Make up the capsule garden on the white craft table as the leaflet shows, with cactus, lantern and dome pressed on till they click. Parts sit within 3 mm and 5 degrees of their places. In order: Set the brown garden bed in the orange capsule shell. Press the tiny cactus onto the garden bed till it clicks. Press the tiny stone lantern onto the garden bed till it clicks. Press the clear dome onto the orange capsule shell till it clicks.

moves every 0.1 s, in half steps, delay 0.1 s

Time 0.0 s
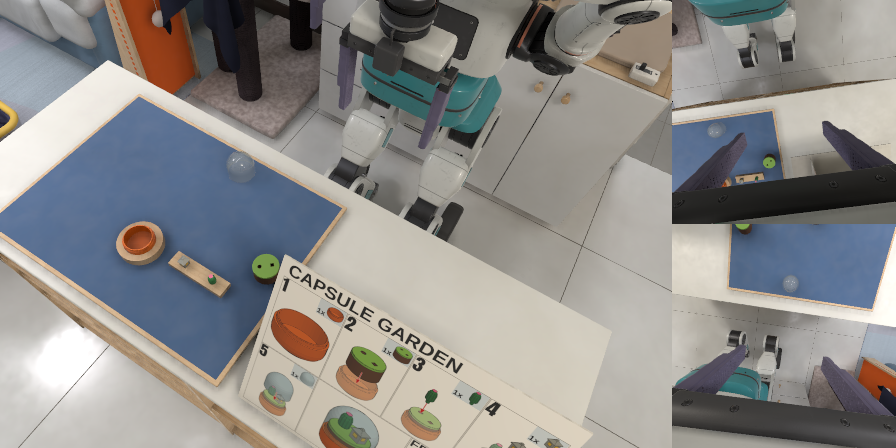C559 R486638441500600500415500553128e459591509 L528641379500600500585500447128e600587392

hold
B503500505
B509500518
B518501536
L502502496 B526501551
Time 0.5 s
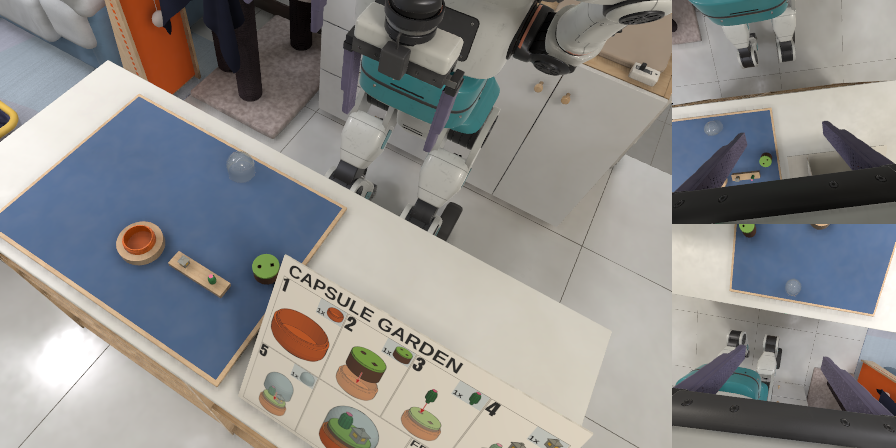C559 R486638436500600499413501549128e458591505 L530641376500600500587500451128e602587392

R500500496 B532501560
B534502564
R501500498 B532502562
B528502555
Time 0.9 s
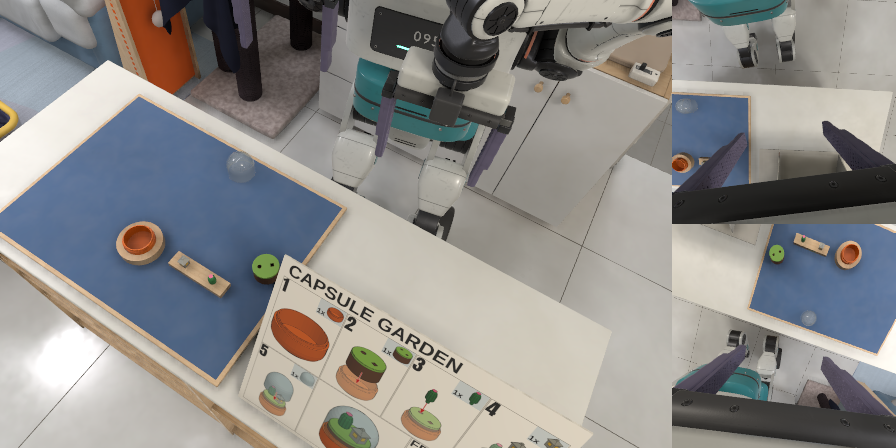C559 R490638408500600500405500533128e450591473 L544641358500600500595500468128e611587387

B522501543
B514500527
R499500504 B505500511
L497498503
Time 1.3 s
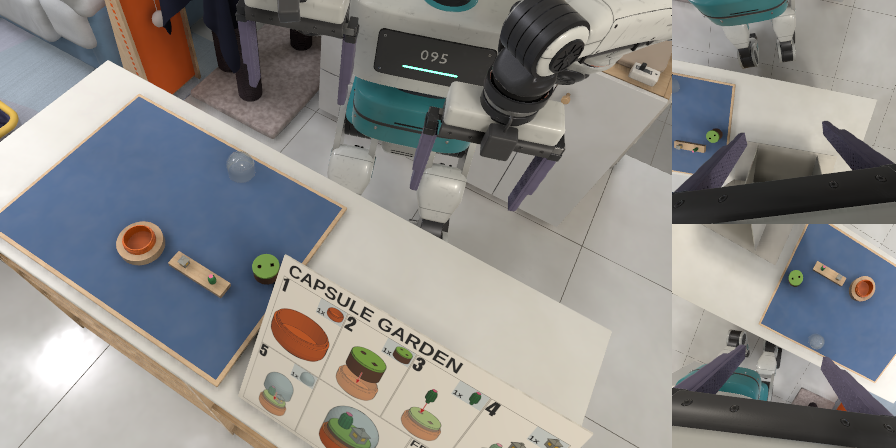C559 R495638392500600500402500522128e447590448 L554641348500600500598500479128e619587384

hold
hold
hold
hold
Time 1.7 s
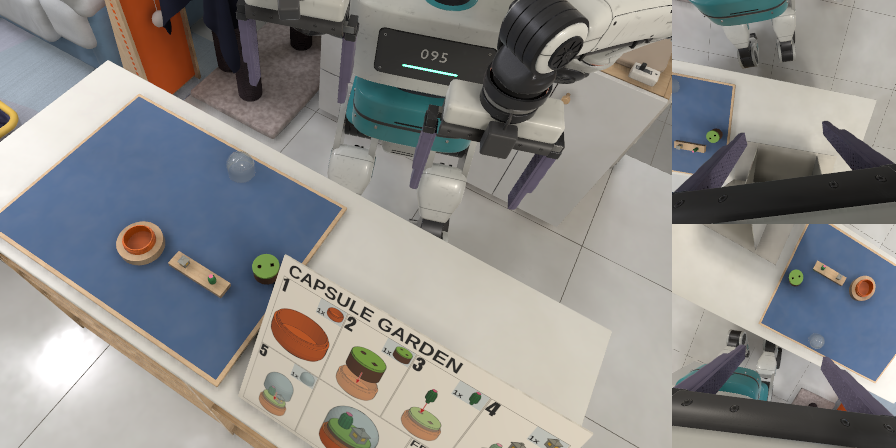C559 R495638393500600500402500522128e447591448 L554641348500600500598500478128e619587385

L500500500500498500500
L500498494501490499500
L498494487503480500500
L497490477506464500500
L497486469508450500500
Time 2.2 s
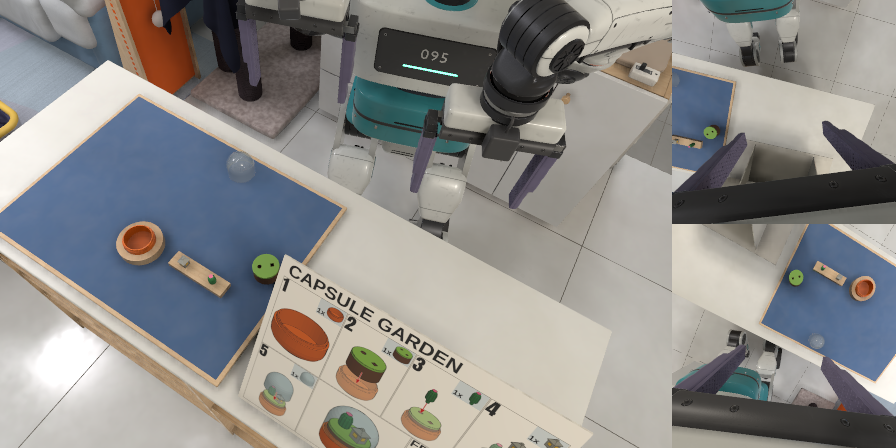C559 R494638393500600500402500522128e447591448 L554640347500600501599500486128e617587384

L496484465511444500500
L496482462511442503500
L495484462510440504500e466514489
L497484463510440504500
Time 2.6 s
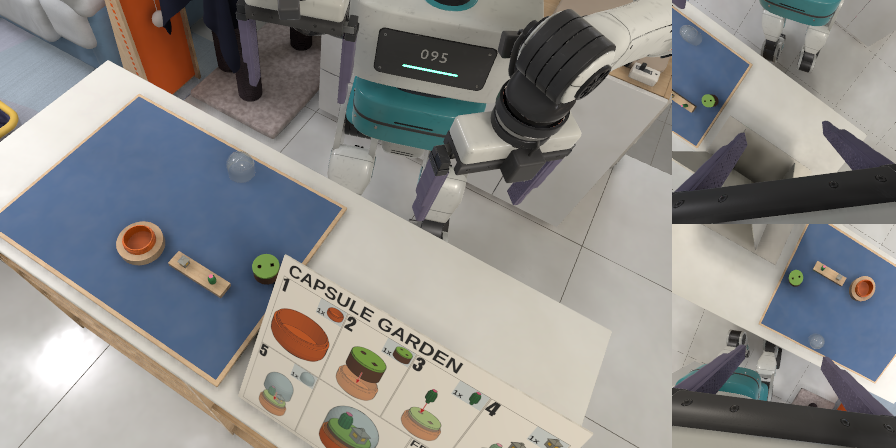C559 R494638393500600500402500522128e447591448 L553637339497600509596500527128e610590381

L497482463509440506500
L496482462509440506500
L495484462507440507500
L496484462506440508500
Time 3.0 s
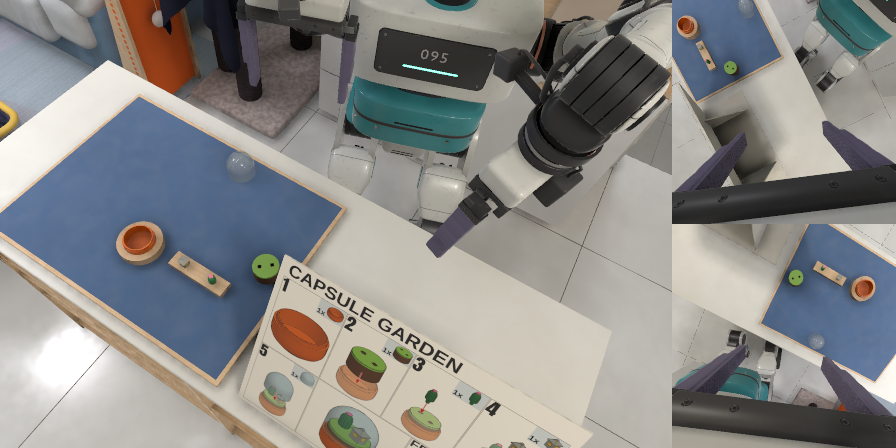C559 R495638393500600500402500522128e447591448 L553633331488598513573500568128e603595377

L496482462504440510500
L495482462504440510500
L496484462504440510500
L496484462501440510500
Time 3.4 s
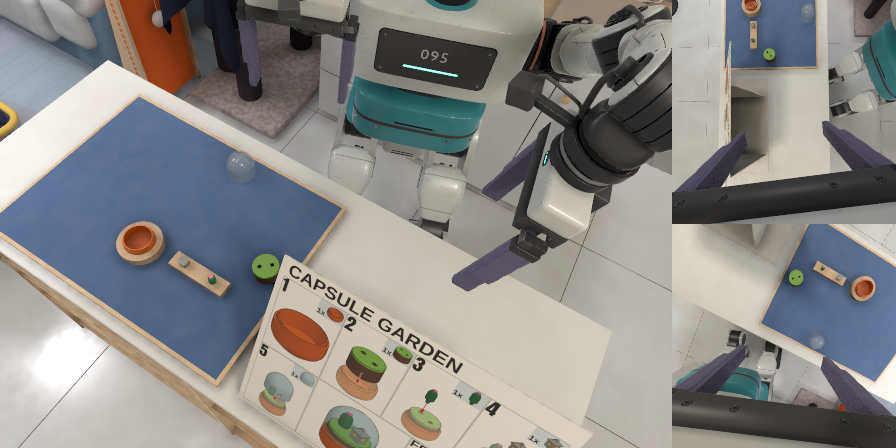C559 R495638393500600500402500522128e447591448 L552629323476597509535500594128e601598375

L496482462500440511500
L497480463500440511500e531488503
L496482462497440511500e531486505
L496482462496440510500e531482511
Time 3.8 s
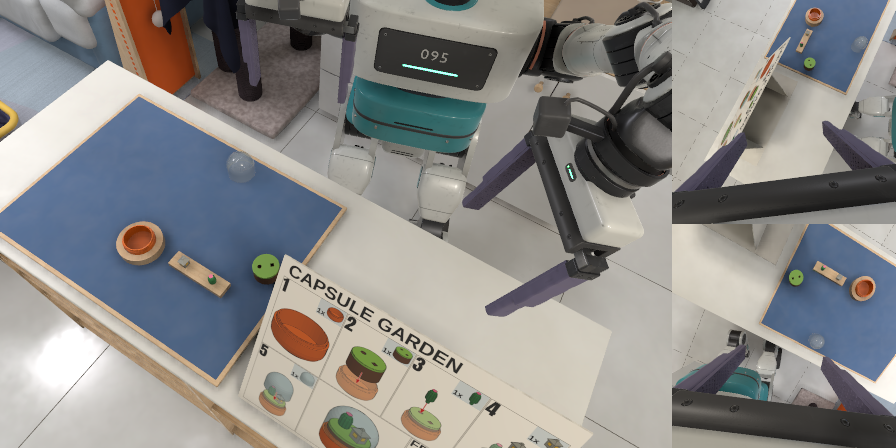C559 R495638393500600500402500522128e447591448 L551625315467594497489500599128e605597375

L495480462496438510500e524484513
L496480462494440511500
L496482462493440510500
L497482463492440509500e499488513
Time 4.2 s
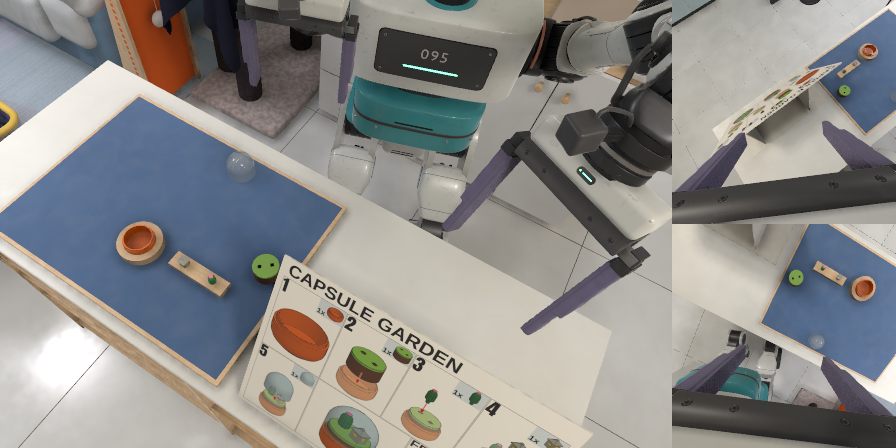C559 R495638393500600500402500522128e447591448 L550621306466591478446500584128e610593378

L496482465492442509500e492494506
L496484468493448507500e480498506
L497490477494464503500
L497494486496480501500
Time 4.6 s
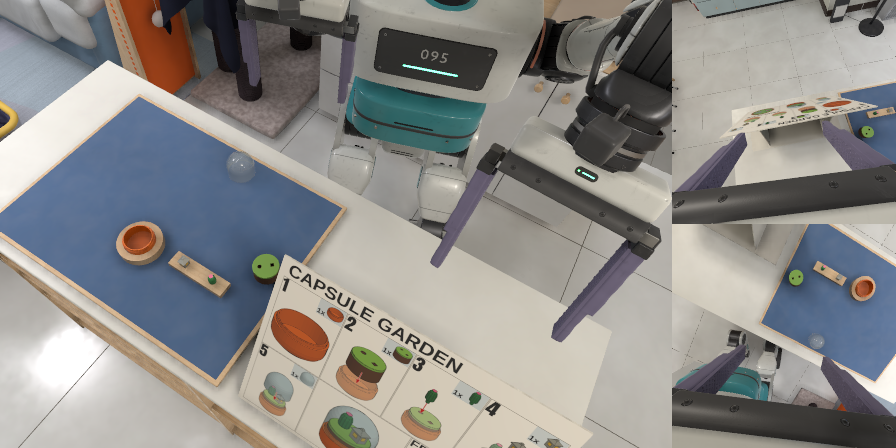C559 R495638393500600500402500522128e447591448 L549617298474588459415500553128e607592380

L499496493497490500500
hold
L500500500500500500500
hold
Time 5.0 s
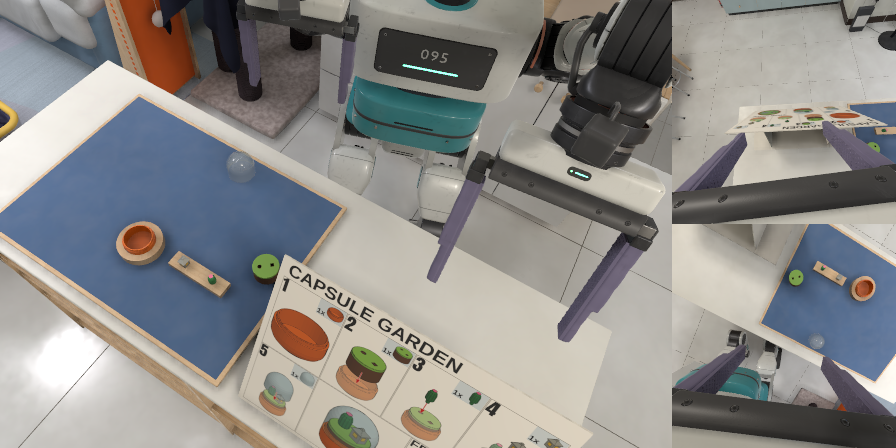C559 R495638393500600500402500522128e447591448 L549617297478587455410501544128e604592380

R500502497500500500460
R497514489500500500460
R493530476500502500460
R487552459500504500500
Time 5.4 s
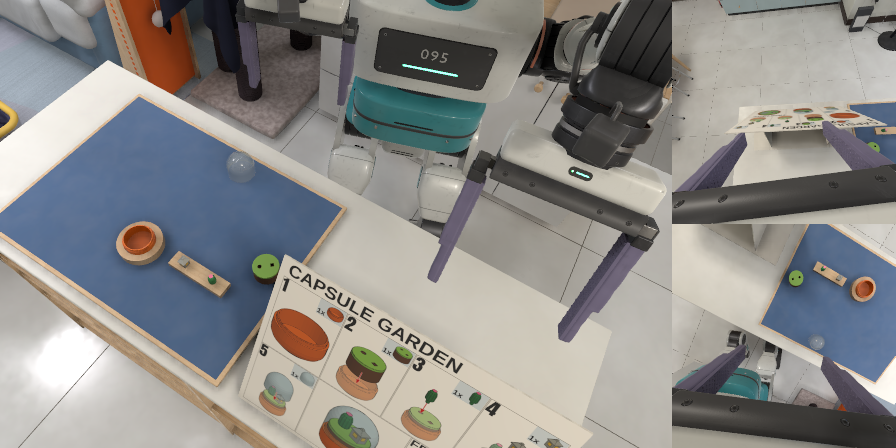C559 R494639392500600500402500522128e447591447 L549617297478587455410500544128e604592380

R483572444500504500500
R480582435500504500461
R478584431
R478584431497504500500
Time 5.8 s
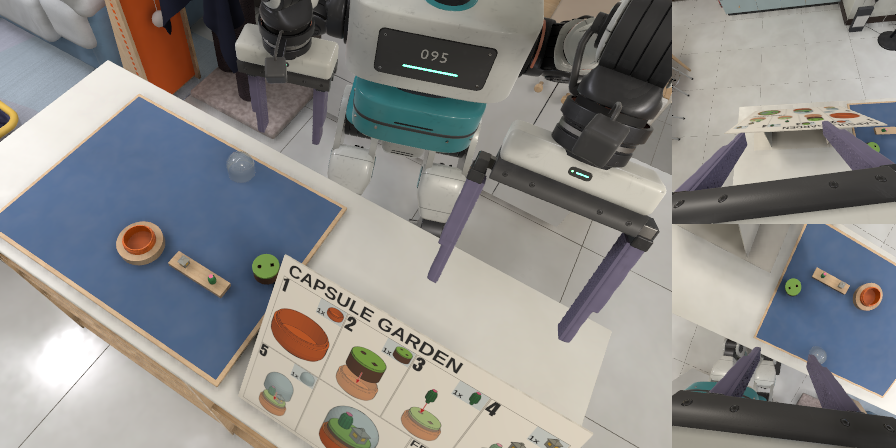C559 R491654381500600501403500525070e446594440 L549617297478587455410500544128e605592380

R478584431497506500500e491538446
R478584431e488548441
R480584429497504500500e497542443
R480584429497504500500e505536446
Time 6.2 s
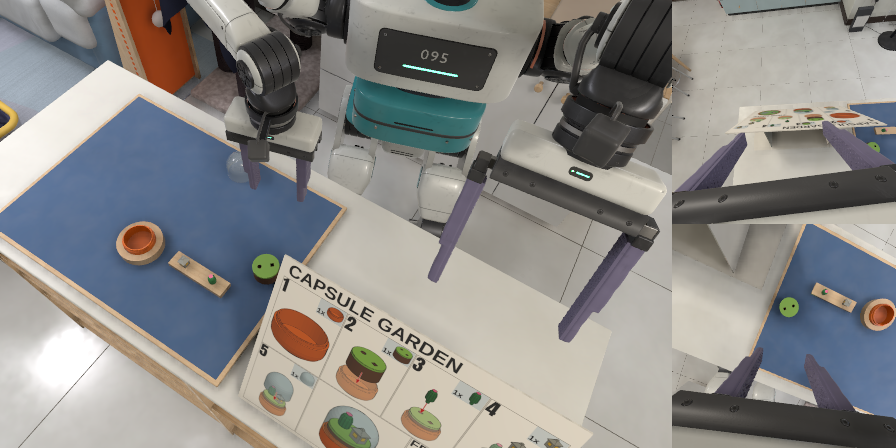C559 R486673365500600501404500528070e445602428 L549617297478587455410500544128e604592380

R480584432497504500500
R481578439497504500500
R484566451497504500500
R491544469
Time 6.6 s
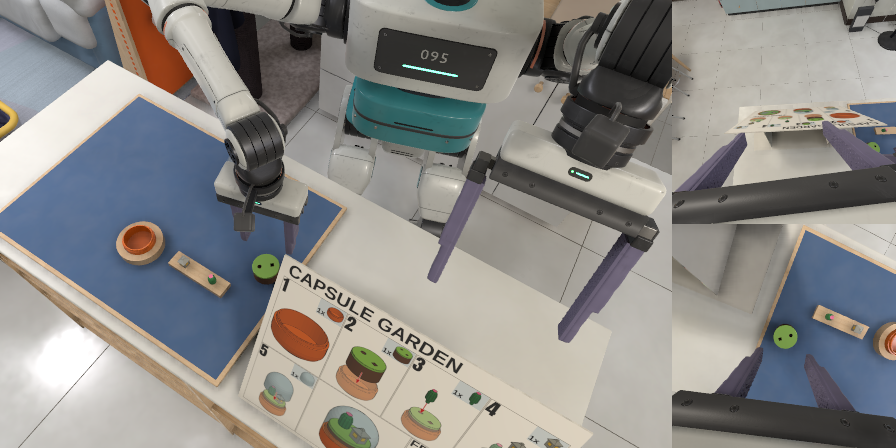C559 R482691351500600501405500531070e447610416 L549617297478587455410500544128e604592380

R496524484
hold
R500502497
hold
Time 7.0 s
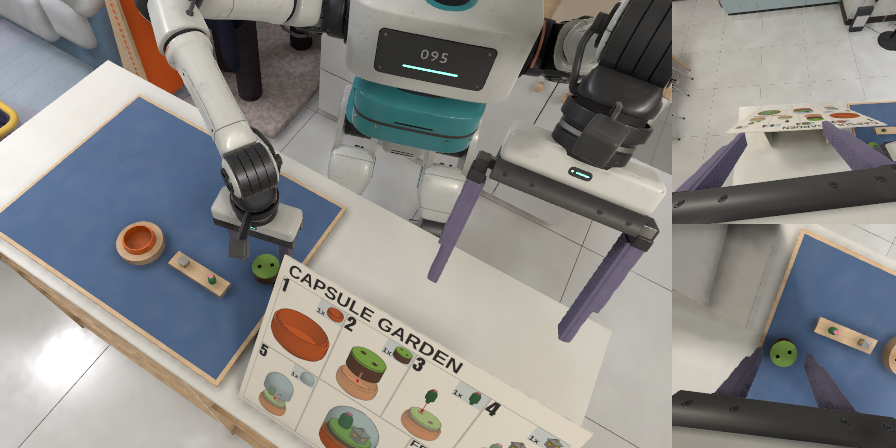C559 R481698347501600500405501531070e448613412 L549617297478587455410500544128e604592380

hold
R501510501
R501522501
R501526501
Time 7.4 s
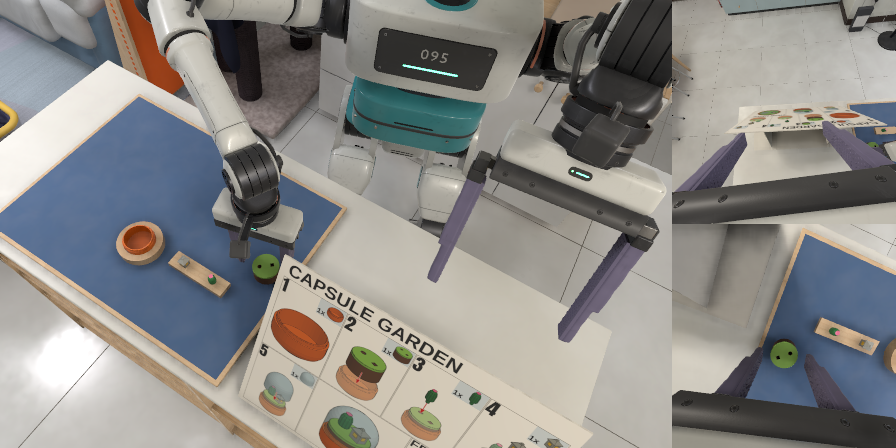C559 R481699347500600499405501532070e448613412 L549617297478587455410500544128e604592380

R500520500
R500512500
hold
hold
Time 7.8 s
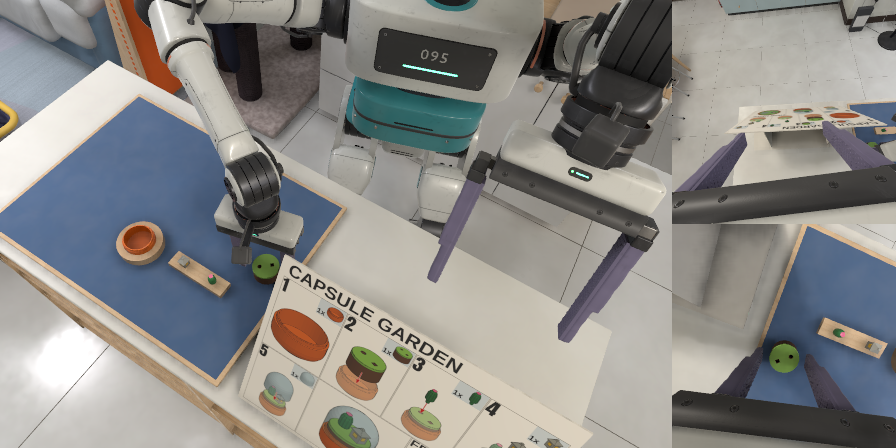C559 R481703347501600500405501532070e448614411 L549617297478587455410500544128e604592380

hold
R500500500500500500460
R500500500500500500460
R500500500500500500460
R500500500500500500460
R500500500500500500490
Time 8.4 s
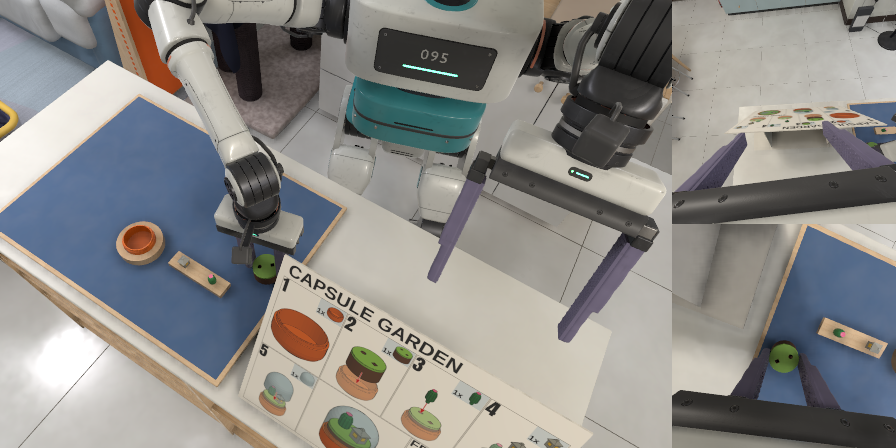C559 R481703347501600499405501532048e448614411 L549617297478587455410500544128e604592380

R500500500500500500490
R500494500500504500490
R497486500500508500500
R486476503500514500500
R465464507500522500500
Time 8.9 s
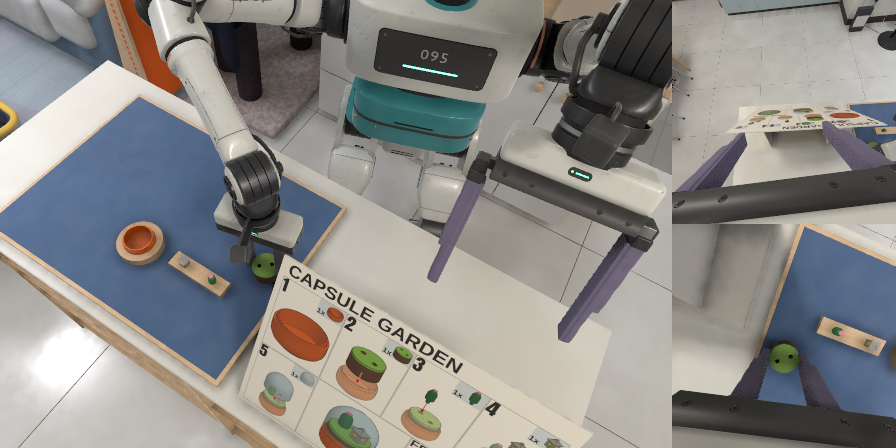C559 R481702347501600499406501534048e448614412 L549617297478587455410500544128e604592380

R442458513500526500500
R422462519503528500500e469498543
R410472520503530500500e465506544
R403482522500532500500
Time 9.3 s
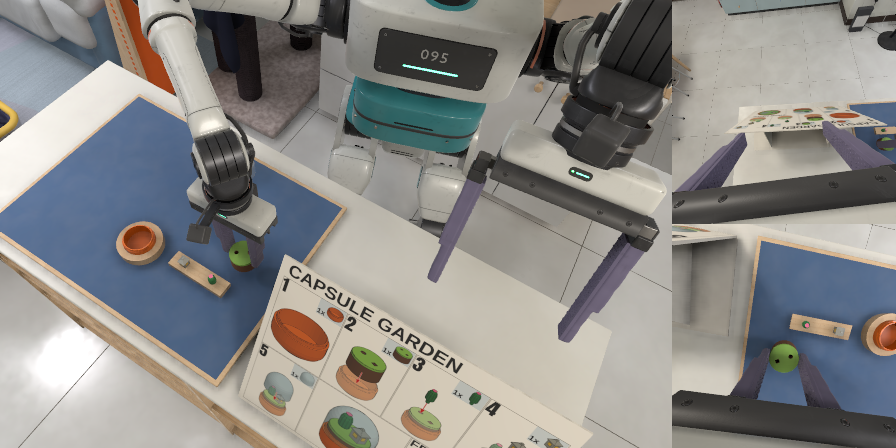C559 R469694349501600500414501551049e443612419 L549617297478587455410500544128e604592380

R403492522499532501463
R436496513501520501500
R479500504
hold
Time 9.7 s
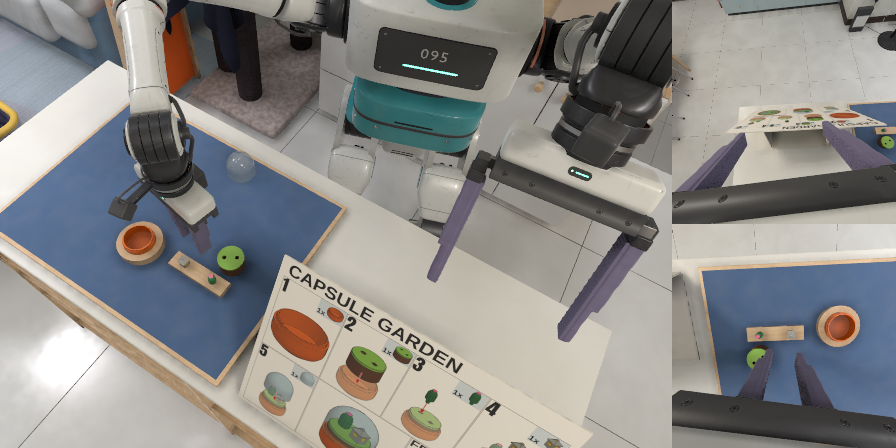C559 R450691353501600500427501568037e437613427 L549617297478587455410500544128e605592380

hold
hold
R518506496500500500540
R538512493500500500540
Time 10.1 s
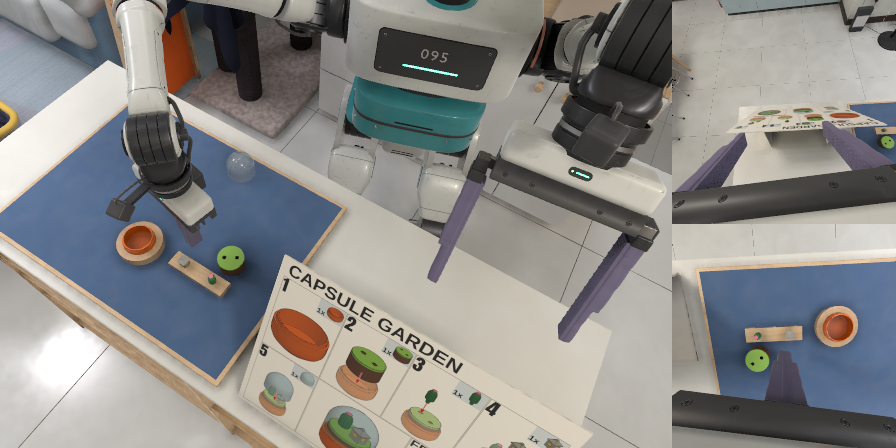C559 R450691353501600500427500568000e437613427 L549617297478587455410500544128e605592380

R559522488500500500540
R566528487500500500540
R549526490500500500540
R525516494499500499540
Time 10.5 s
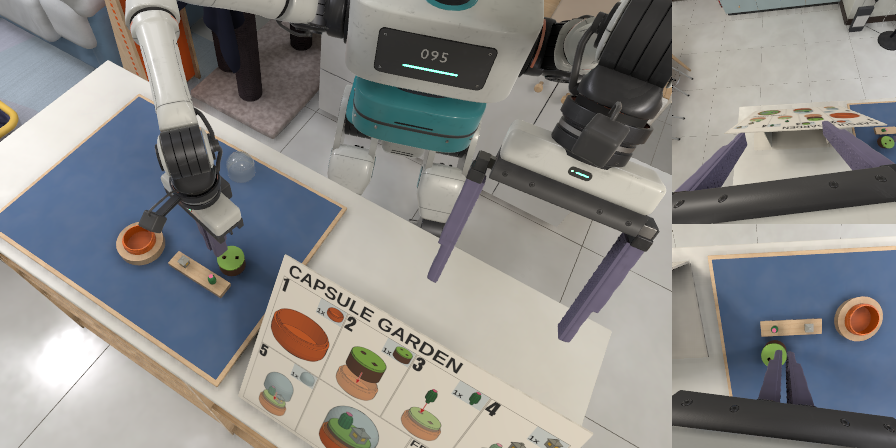C559 R461696351500600500427500568019e441612422 L549617297478587455410500544128e605592380

R510508499499500499530
hold
R500500500
hold
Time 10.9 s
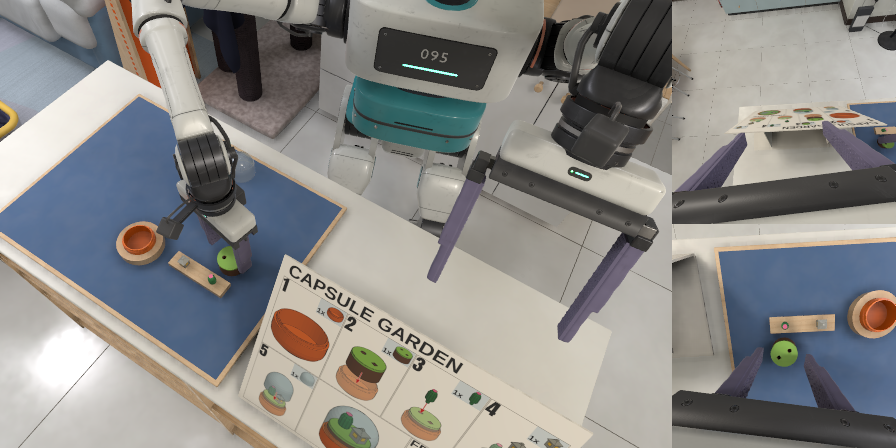C559 R465698351501600500427500568070e442612420 L549617297478587455410500544128e605592380

R500502500
R500512500
R499522501
R499524501
R500520500
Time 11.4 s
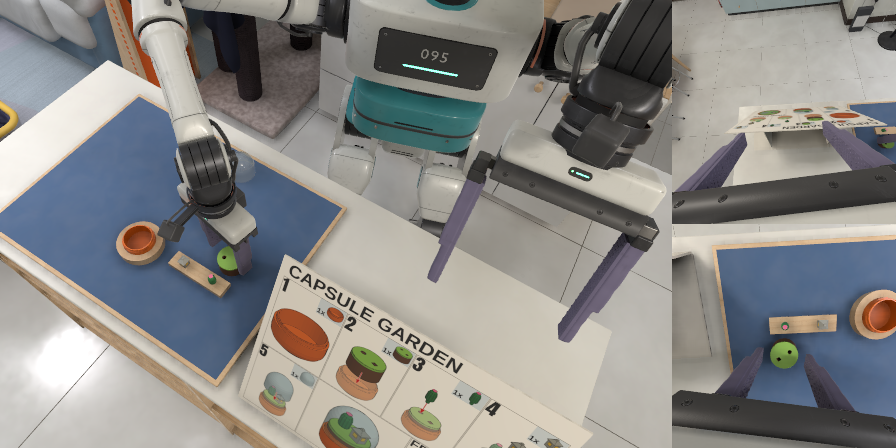C559 R465700351501600500427501568070e441613420 L549617297478587455410500544128e605592380

R500512500
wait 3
R500500500500500500460
R500500500500500500460
R500500500500500500460
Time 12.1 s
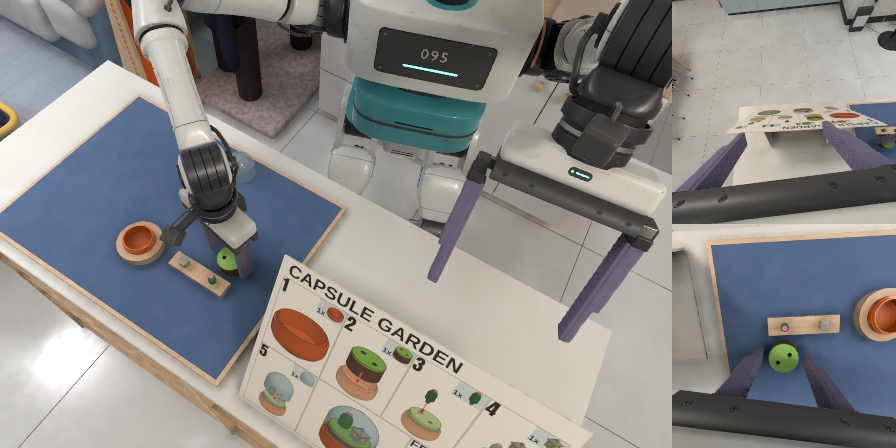C559 R465703351501600500427501568070e441614419 L549617297478587455410500544128e605592380

hold
R500500500500500500460
R500500500500500500490
R500494500500502500490
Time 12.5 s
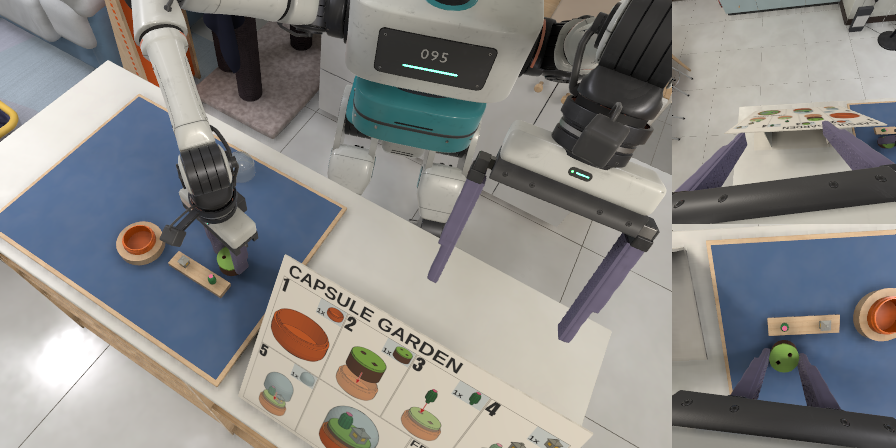C559 R465703351501600500427501568048e441614419 L549617297478587455410500544128e605592380

R500484500500506500490
R494470500500512500500
R486454503500520500500
R465450507500526500500
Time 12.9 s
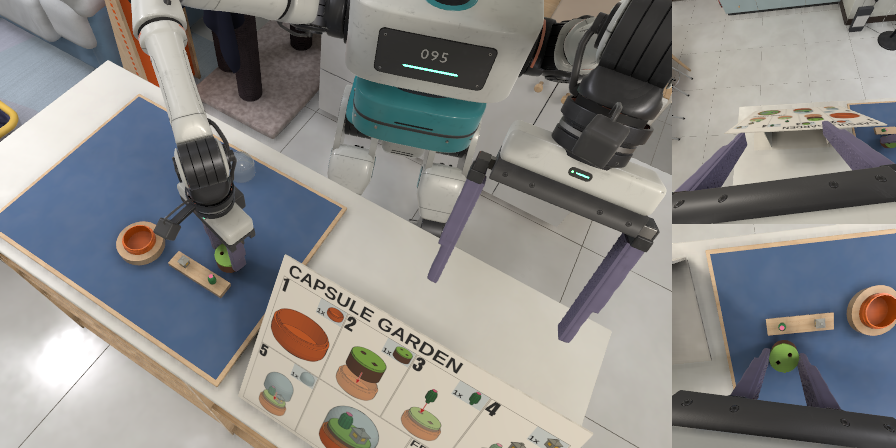C559 R464698351501600500432501573048e442613420 L549617297478587455410500544128e605592380

R439462513500528500500e482500530
R420478519501528499500
R407492520500528500500
R401500520501528501500
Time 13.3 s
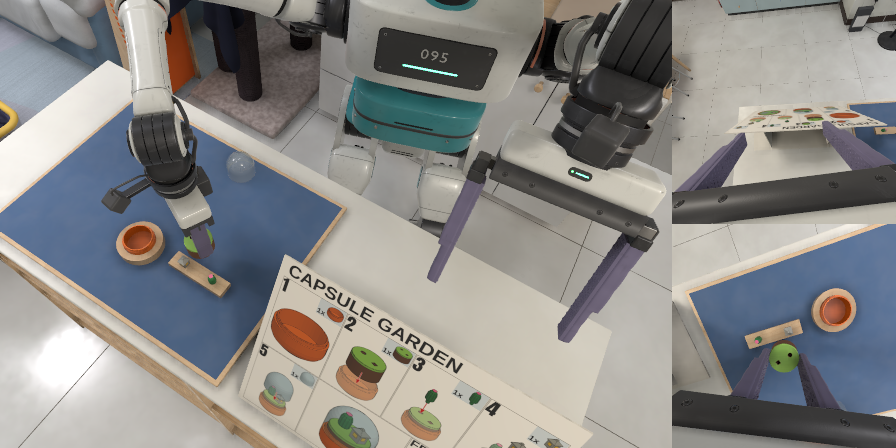C559 R449691354502600500449501586048e438612427 L549617297478587455410500545128e605592380

R400502522501528501500
R407504520500526503500
R418508518500522503500
R439510513500516500500
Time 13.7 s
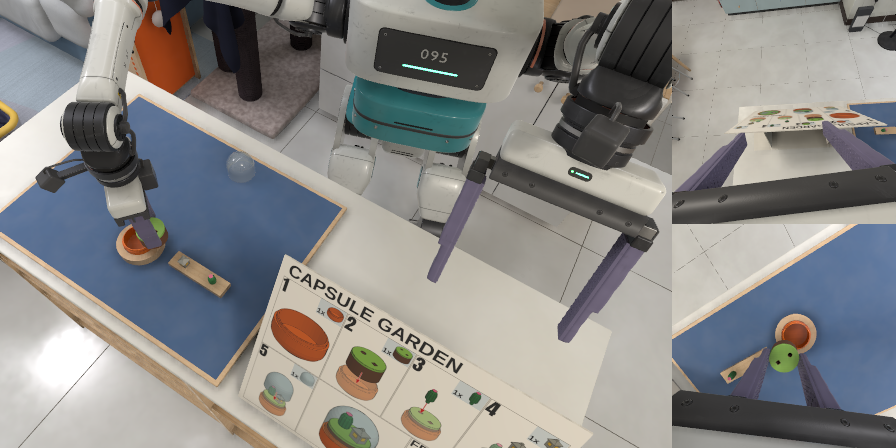C559 R428692358501600500467501595048e434615432 L549617297478587455410500544128e605592380

R465510507500510500500
R486504503
R497500500
R500500500
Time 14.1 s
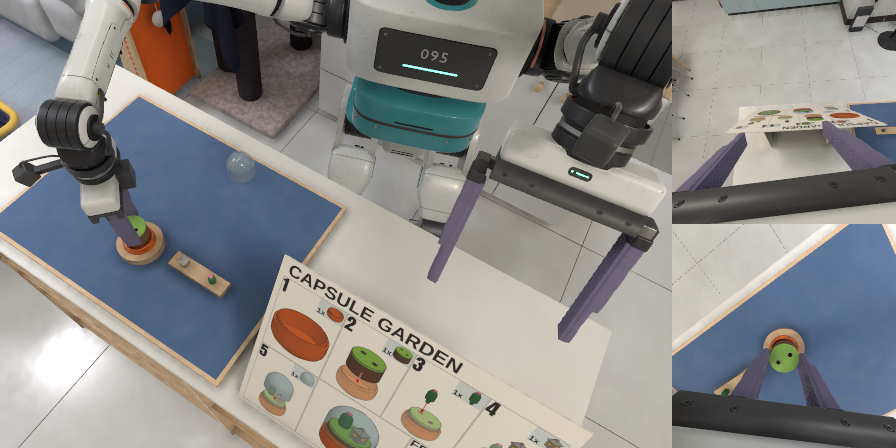C559 R422694360501600500473501596048e432617434 L549617297478587455410500544128e605592380

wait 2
R500502500500502500500
R501506499
R503510500
R501512501
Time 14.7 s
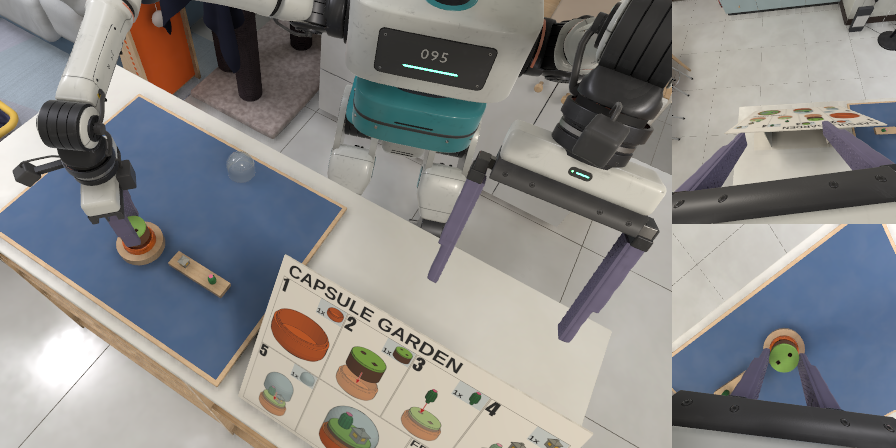C559 R422694360501600500474501597048e432617434 L549617297478587455410500544128e605592380

R499512501
R500512500
R500512500
R500512500
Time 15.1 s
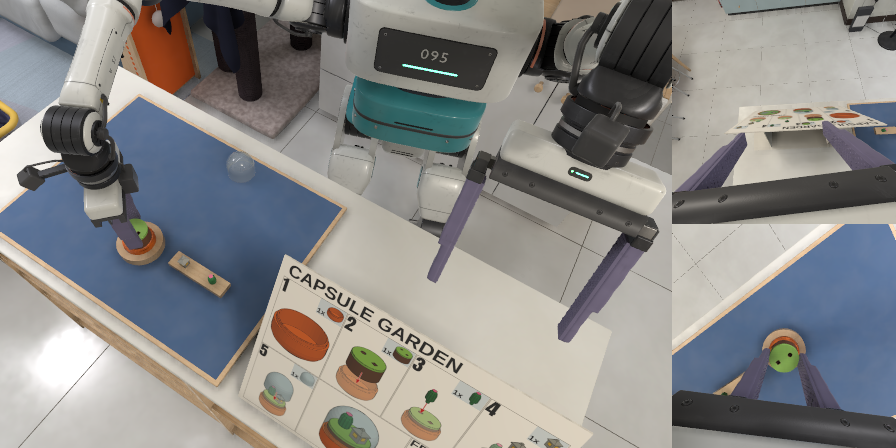C559 R422697360501600500474501597048e432618433 L549617297478587455410500544128e605592380

R500510500
R500510500
R500510500
R500510500
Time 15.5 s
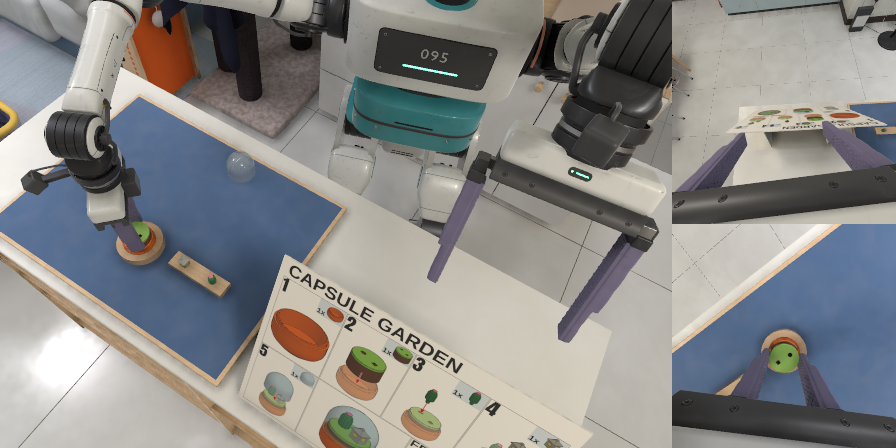C559 R422699360501600500474500597048e432618433 L549617297478587455410500544128e605592380

R500508500
hold
R500502500
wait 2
R500500500500500500517
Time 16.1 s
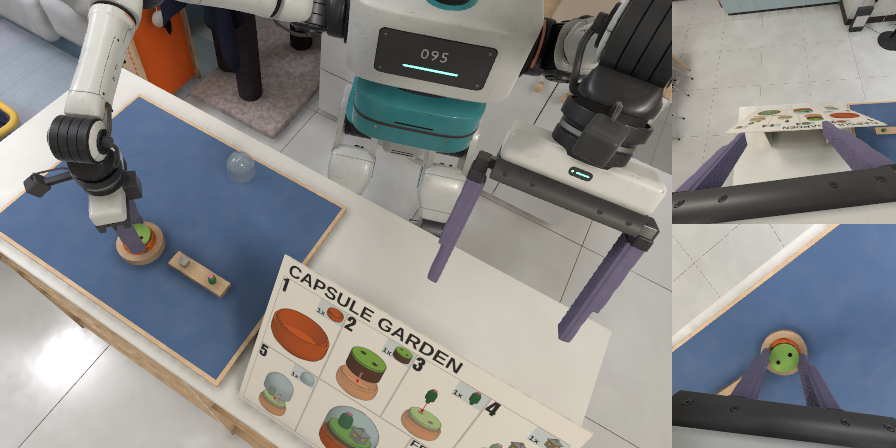C559 R422701360501600500474501597048e432619433 L549617297478587455410500544128e605592380

hold
hold
R500498500
R501490499e497504503
R506482497500504500500
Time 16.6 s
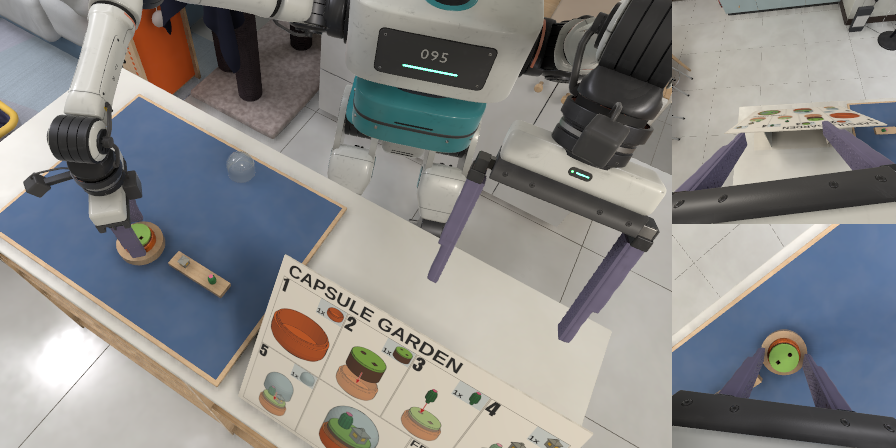C559 R422700360501600500474501597065e432619433 L549617297478587455410500544128e605592380

R521476487500514500500
R544474476500528500500
R568482463500544500500
R585492451500558500500
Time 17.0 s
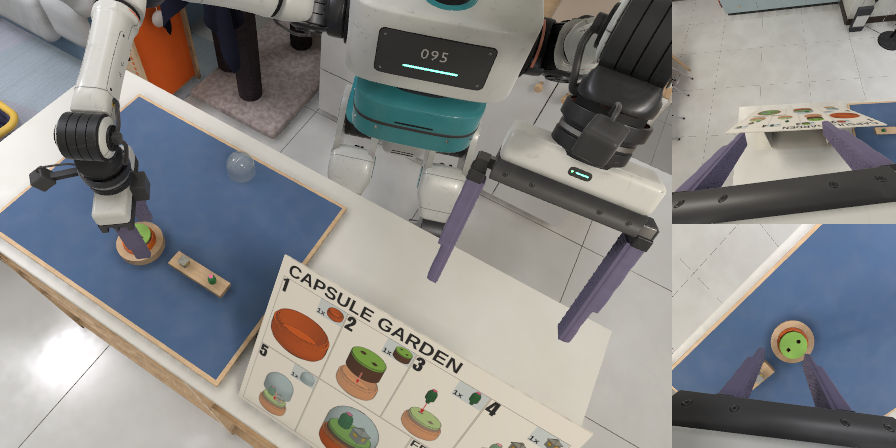C559 R429695356501600499490501599065e433617431 L549617297478587455410500544128e605592380

R593498446500562500500
R594500447500562500500
R585502454499556499500e539490452
R569506461499548499500e525506463
